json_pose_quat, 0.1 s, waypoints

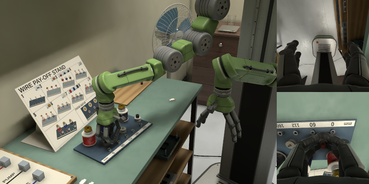R 620 -322 43, -1 0 -100, 99 11 -1, 0, tips 18 -8 146, 18 5 146, -18 14 147, -18 -14 147. L 387 35 125, 0 0 -100, 0 -100 0, 126, tips 18 74 147, 18 -74 147, -18 -74 147, -18 74 147. Base. Camera 1255 439 748, -65 -61 -45, -67 74 -3
{"right": {"position": [0.620, -0.322, 0.043], "rotation": [0.002, -0.668, -0.744, 0.002], "gripper": 0.000, "thumb": [0.018, -0.008, 0.146], "index": [0.018, 0.005, 0.146], "middle": [-0.018, 0.014, 0.147], "ring": [-0.018, -0.014, 0.147]}, "left": {"position": [0.387, 0.035, 0.125], "rotation": [0.000, -1.000, 0.000, 0.001], "gripper": 0.126, "thumb": [0.018, 0.074, 0.147], "index": [0.018, -0.074, 0.147], "middle": [-0.018, -0.074, 0.147], "ring": [-0.018, 0.074, 0.147]}, "base": [0.000, 0.000, 0.000]}

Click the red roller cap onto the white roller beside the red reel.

{"right": {"position": [0.620, -0.322, 0.046], "rotation": [0.004, -0.668, -0.744, -0.003], "thumb": [0.018, -0.005, 0.145], "index": [0.018, 0.001, 0.144], "middle": [-0.018, 0.009, 0.145], "ring": [-0.018, -0.008, 0.145]}, "left": {"rotation": [0.000, -1.000, 0.000, 0.000]}, "base": [0.001, 0.000, 0.000]}
